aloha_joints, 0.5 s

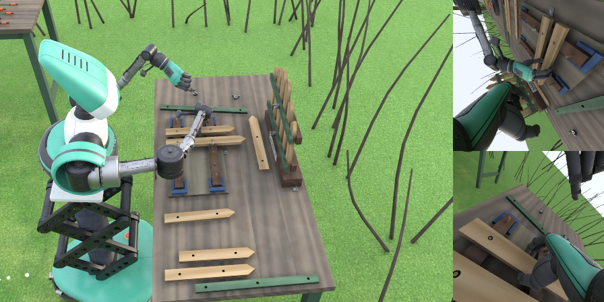R joints 96 -3 -93 67 103 -52 -26, 464 226 49, 1 -1 -100, -2 100 -1, 39, tips 16 19 125, 24 73 126, 6 73 125, -10 43 56, -21 39 55. L joints 4 44 41 136 77 -86 -81, 436 364 200, 77 29 -57, -23 96 17, 35, tips 15 -12 125, 15 -81 126, 6 -44 74, -10 -40 66, -22 -39 59. Torso joints 220. Base. Camera 396 -1276 1405, 9 70 -70, 99 -11 2
[0.067, 0.775, 0.721, 2.366, 1.343, -1.498, -1.416, 0.36, 0.015, -0.012, 0.125, 0.015, -0.081, 0.126, 0.006, -0.044, 0.074, -0.010, -0.040, 0.066, -0.022, -0.039, 0.059, 1.671, -0.054, -1.630, 1.178, 1.800, -0.904, -0.452, 0.41, 0.016, 0.019, 0.125, 0.024, 0.073, 0.126, 0.006, 0.073, 0.125, -0.010, 0.043, 0.056, -0.021, 0.039, 0.055, 0.220, 0.000, 0.000, 0.000]

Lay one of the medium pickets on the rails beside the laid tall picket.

[0.068, 0.775, 0.721, 2.366, 1.343, -1.498, -1.416, 0.37, 0.015, -0.012, 0.125, 0.015, -0.080, 0.126, 0.006, -0.044, 0.074, -0.010, -0.040, 0.066, -0.021, -0.039, 0.058, 1.670, -0.054, -1.630, 1.179, 1.799, -0.903, -0.452, 0.56, 0.015, 0.011, 0.125, 0.024, 0.081, 0.125, 0.006, 0.081, 0.125, -0.010, 0.042, 0.060, -0.022, 0.040, 0.056, 0.220, 0.000, 0.000, 0.000]
